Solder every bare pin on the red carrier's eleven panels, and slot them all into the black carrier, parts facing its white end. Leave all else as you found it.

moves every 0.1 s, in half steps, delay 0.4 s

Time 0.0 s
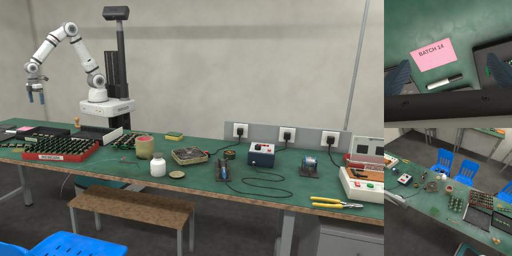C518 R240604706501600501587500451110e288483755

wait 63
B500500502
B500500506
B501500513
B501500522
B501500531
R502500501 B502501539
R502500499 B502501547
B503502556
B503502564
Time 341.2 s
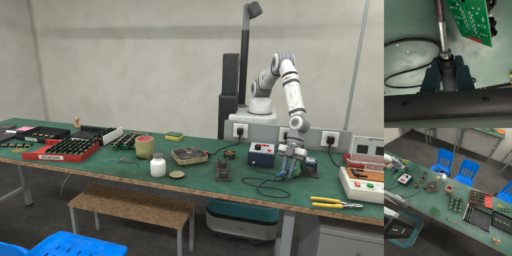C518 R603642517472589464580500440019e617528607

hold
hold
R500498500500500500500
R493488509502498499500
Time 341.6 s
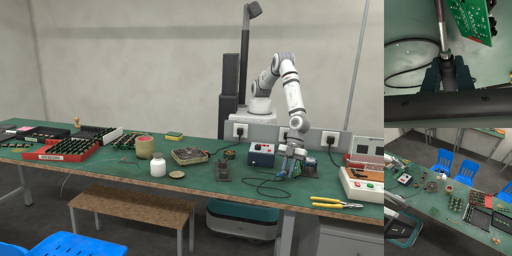C518 R603642517472589464580500440019e617528607

R488478520505492497500
R493484533512482495500
R503500542519474491500
R509510544522472489500
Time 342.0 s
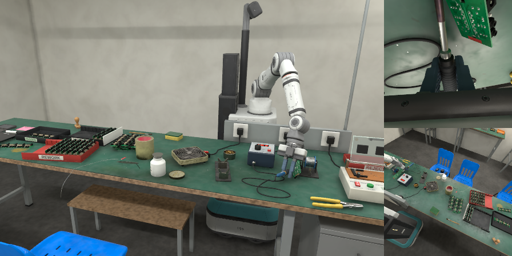C518 R603642517472589464580500440019e617528607

R508510546520472489500
R509508542517472490500
R508506538517476490500
R504504522510486494500
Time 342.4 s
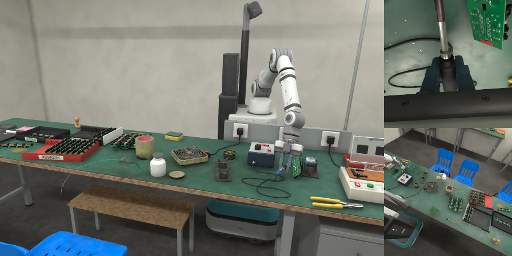C518 R602640523480593468587502450019e614523610

R502500509503494497500
hold
R500500500
hold
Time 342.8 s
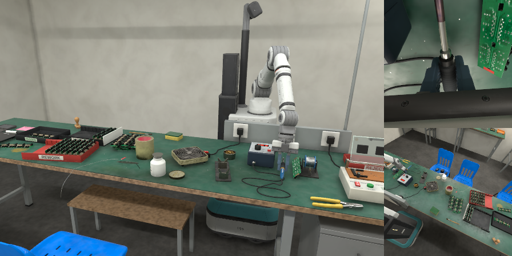C518 R604642532492597479595500468019e611520611

hold
hold
R498500499
hold
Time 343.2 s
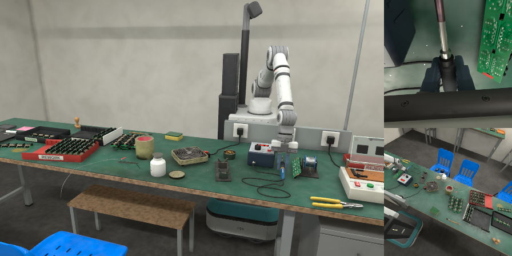C518 R604642533494598480596499471019e610520612

hold
hold
hold
hold
